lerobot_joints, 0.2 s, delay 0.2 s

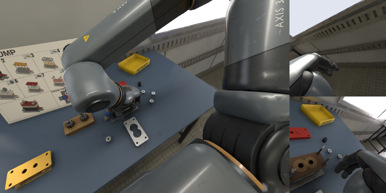R joints 135 59 -111 130 -78 91 -37, 356 -112 950, 0 0 -100, 51 -86 0, 69, tips 17 4 124, 27 89 125, 6 89 125, -13 40 66. L joints -35 59 64 134 61 -101 45, 312 567 1011, 0 1 -100, -70 -71 -1, 96, tips 17 13 122, 29 -106 123, 6 -107 125, -18 -107 121. Torso joints 531. Base. Camera 117 -40 1284, 57 -35 -74, -52 -85 0
{"right_j1.pos": 135.2, "right_j2.pos": 58.9, "right_j3.pos": -110.7, "right_j4.pos": 130.0, "right_j5.pos": -77.6, "right_j6.pos": 90.7, "right_j7.pos": -36.8, "right_grip.pos": 72, "right_thumb_x.pos": 17.1, "right_thumb_y.pos": 3.6, "right_thumb_z.pos": 123.6, "right_index_x.pos": 27.4, "right_index_y.pos": 89.3, "right_index_z.pos": 124.8, "right_middle_x.pos": 5.6, "right_middle_y.pos": 89.4, "right_middle_z.pos": 124.8, "right_ring_x.pos": -13.1, "right_ring_y.pos": 40.0, "right_ring_z.pos": 66.3, "left_j1.pos": -35.3, "left_j2.pos": 59.4, "left_j3.pos": 64.4, "left_j4.pos": 134.5, "left_j5.pos": 60.6, "left_j6.pos": -101.0, "left_j7.pos": 44.6, "left_grip.pos": 100, "left_thumb_x.pos": 16.9, "left_thumb_y.pos": 12.7, "left_thumb_z.pos": 122.0, "left_index_x.pos": 29.1, "left_index_y.pos": -106.0, "left_index_z.pos": 123.5, "left_middle_x.pos": 5.6, "left_middle_y.pos": -106.9, "left_middle_z.pos": 124.6, "left_ring_x.pos": -18.0, "left_ring_y.pos": -107.0, "left_ring_z.pos": 121.0, "t1.pos": 531.2, "forward.pos": 0.0, "left.pos": 0.0, "turn_left.pos": 0.0}

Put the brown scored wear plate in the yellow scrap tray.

{"right_j1.pos": 131.9, "right_j2.pos": 74.7, "right_j3.pos": -110.9, "right_j4.pos": 132.2, "right_j5.pos": -96.3, "right_j6.pos": 72.4, "right_j7.pos": -81.9, "right_grip.pos": 72, "right_thumb_x.pos": 17.2, "right_thumb_y.pos": 3.7, "right_thumb_z.pos": 123.6, "right_index_x.pos": 27.8, "right_index_y.pos": 89.5, "right_index_z.pos": 124.8, "right_middle_x.pos": 5.6, "right_middle_y.pos": 89.6, "right_middle_z.pos": 124.8, "right_ring_x.pos": -13.2, "right_ring_y.pos": 40.0, "right_ring_z.pos": 66.1, "left_j1.pos": -35.3, "left_j2.pos": 59.4, "left_j3.pos": 64.5, "left_j4.pos": 134.5, "left_j5.pos": 60.6, "left_j6.pos": -101.0, "left_j7.pos": 44.5, "left_grip.pos": 100, "left_thumb_x.pos": 16.9, "left_thumb_y.pos": 12.7, "left_thumb_z.pos": 122.0, "left_index_x.pos": 29.1, "left_index_y.pos": -106.0, "left_index_z.pos": 123.5, "left_middle_x.pos": 5.6, "left_middle_y.pos": -106.9, "left_middle_z.pos": 124.6, "left_ring_x.pos": -18.0, "left_ring_y.pos": -107.0, "left_ring_z.pos": 121.0, "t1.pos": 531.1, "forward.pos": -0.1, "left.pos": 0.1, "turn_left.pos": 0.0}
